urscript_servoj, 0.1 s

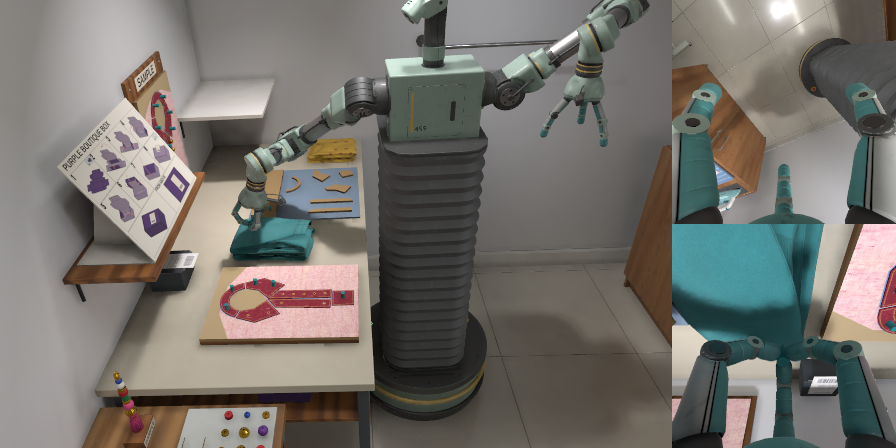R joints -40 38 52 123 89 -132 64, 137 -600 124, -1 -26 -96, 85 -51 13, 7, tips 0 -13 131, 10 5 131, -9 5 130. L joints -4 127 25 125 -80 99 -79, 309 330 481, 0 0 -100, 0 -100 0, 142, tips 0 82 147, 71 -41 147, -71 -41 147. Torso joints 481. Base. Camera 1600 -279 1073, -84 -2 -55, 1 100 -5
servoj([-0.6990, 0.6592, 0.9025, 2.1456, 1.5557, -2.3000, 1.1177]) # right
rq_move(242) # right
set_thumb([0.000, -0.013, 0.131]) # right
set_index([0.010, 0.005, 0.131]) # right
set_middle([-0.009, 0.005, 0.130]) # right
servoj([-0.0756, 2.2242, 0.4279, 2.1787, -1.3892, 1.7275, -1.3709]) # left
rq_move(0) # left
set_thumb([0.000, 0.082, 0.147]) # left
set_index([0.071, -0.041, 0.147]) # left
set_middle([-0.071, -0.041, 0.147]) # left
set_torso([0.481])
set_base([0.000, 0.000, 0.0000])

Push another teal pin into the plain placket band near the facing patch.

servoj([-0.5709, 0.8512, 0.6391, 2.1287, 1.6436, -2.3101, 1.4079]) # right
rq_move(255) # right
set_thumb([0.000, 0.000, 0.122]) # right
set_index([-0.007, -0.005, 0.115]) # right
set_middle([0.003, -0.003, 0.121]) # right
servoj([-0.0743, 2.2232, 0.4271, 2.1803, -1.3898, 1.7276, -1.3703]) # left
set_base([0.000, 0.000, -0.0001])
